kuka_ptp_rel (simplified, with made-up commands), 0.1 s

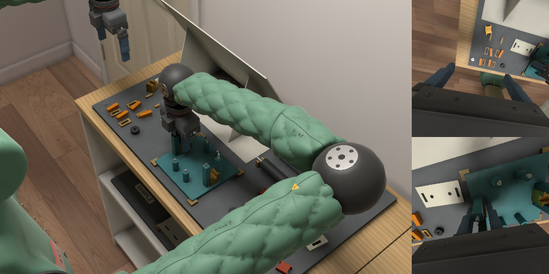R joints 109 13 -103 114 -76 75 -86, 564 156 56, 0 0 -100, 4 -100 0, 30. L joints 113 79 -87 127 109 -107 54, 532 424 220, 0 0 -100, 5 -100 0, 110. Torso joints 490. Camera 109 -620 1033, 39 56 -73, 82 -57 -1

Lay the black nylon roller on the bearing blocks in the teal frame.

R: PTP_REL {A1 0.23, A2 0.03, A3 0.30, A4 -0.06, A5 0.36, A6 0.26, A7 -0.09}
R: GRIP(35.8)
